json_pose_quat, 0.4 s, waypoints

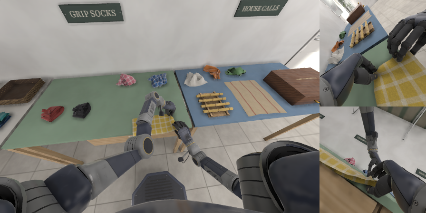R 434 -154 816, 80 32 -50, 47 18 86, 36, tips 15 21 124, 21 72 126, 4 72 125, -12 73 121, -28 75 109. L 543 -139 822, 1 -3 -100, -16 99 -3, 0, tips 15 -40 125, 23 -54 126, 4 -53 127, -12 -47 121, -28 -49 109. Base. Camera 108 -11 1492, 61 -7 -79, -12 -99 0
{"right": {"position": [0.434, -0.154, 0.816], "rotation": [0.278, 0.487, 0.717, 0.414], "gripper": 0.036, "thumb": [0.015, 0.021, 0.124], "index": [0.021, 0.072, 0.126], "middle": [0.004, 0.072, 0.125], "ring": [-0.012, 0.073, 0.121], "little": [-0.028, 0.075, 0.109]}, "left": {"position": [0.543, -0.139, 0.822], "rotation": [0.002, -0.080, 0.997, -0.017], "gripper": 0.000, "thumb": [0.015, -0.040, 0.125], "index": [0.023, -0.054, 0.126], "middle": [0.004, -0.053, 0.127], "ring": [-0.012, -0.047, 0.121], "little": [-0.028, -0.049, 0.109]}, "base": [0.000, 0.000, 0.000]}

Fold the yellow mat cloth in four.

{"right": {"position": [0.434, -0.154, 0.825], "rotation": [0.278, 0.487, 0.717, 0.415], "gripper": 0.035}, "left": {"thumb": [0.019, -0.074, 0.107], "index": [0.019, -0.033, 0.117], "middle": [0.005, -0.041, 0.120]}}
